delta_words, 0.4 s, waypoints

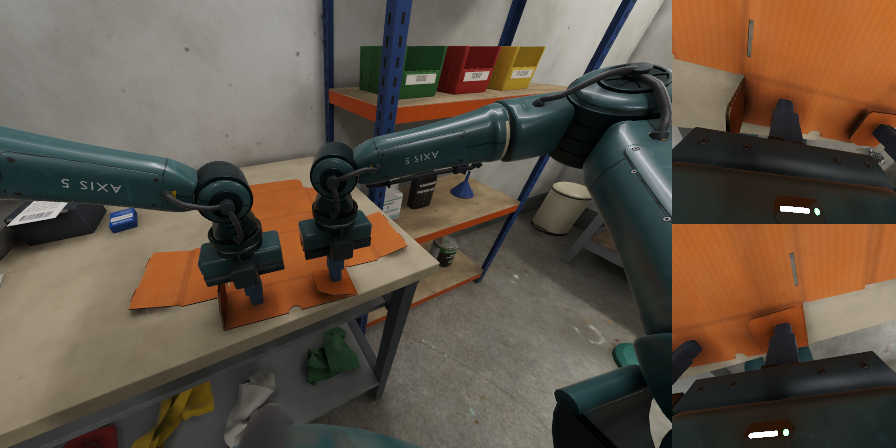R -1 341 303, 0 100 0, 95 0 30, 0. L -140 350 259, -1 100 1, 95 0 32, 0. Base. Camera 1214, 0 60 80, 100 0 0

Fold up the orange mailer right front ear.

R right 48 up 34 away 16 tipaway 0 L right 2 down 6 tipaway 0 B500500500
